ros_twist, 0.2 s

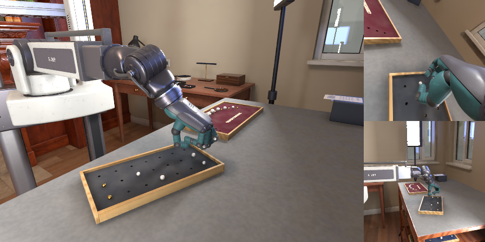R 622 243 31, -4 -3 -100, 67 74 -5, 9, tips 18 28 104, 18 67 105, 6 36 87, -9 32 78, -18 32 70. Camera 998 -50 282, -77 53 -34, 57 82 -2

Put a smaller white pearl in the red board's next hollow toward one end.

twist: {linear: {x: -0.003, y: -0.002, z: -0.041}, angular: {x: 0.00, y: 0.00, z: 0.00}}
gripper: {position: 0.003}
thumb: {thumb_x: -0.002, thumb_y: 0.022, thumb_z: 0.000}
index: {index_x: 0.003, index_y: -0.023, index_z: -0.005}
middle: {middle_x: 0.000, middle_y: 0.000, middle_z: 0.000}
ring: {ring_x: 0.000, ring_y: 0.000, ring_z: 0.000}
little: {little_x: 0.000, little_y: 0.000, little_z: 0.000}
